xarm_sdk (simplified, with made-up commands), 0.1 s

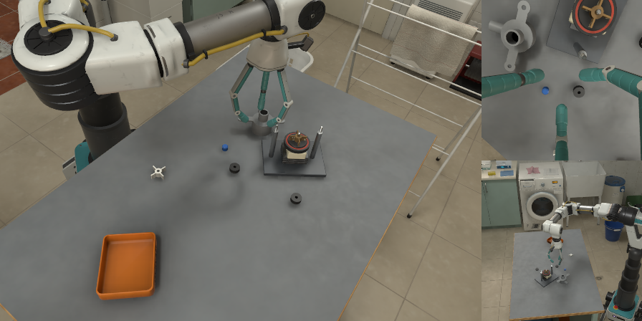R 349 -506 132, 0 0 -100, -50 -87 0, 48, tips 0 -31 200, 26 15 199, -26 15 199. Base. Camera 64 -1062 706, 27 59 -76, 94 -34 7
arm.set_servo_cartesian([349.4, -506.0, 131.8, -179.9, 0.2, -29.9])
arm.set_gripper_position(235)
arm.move_thumb(0.0, -30.8, 199.5)
arm.move_index(26.4, 15.3, 199.4)
arm.move_middle(-26.4, 15.2, 199.3)
base.move(0.0, 0.0, 0.0)

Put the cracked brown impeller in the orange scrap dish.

arm.set_servo_cartesian([406.2, -538.7, 141.9, -180.0, 0.1, -22.9])
arm.set_gripper_position(237)
arm.move_thumb(0.0, -31.0, 199.6)
arm.move_index(26.4, 15.9, 199.5)
arm.move_middle(-26.7, 15.3, 199.3)
base.move(0.1, -0.1, 0.0)
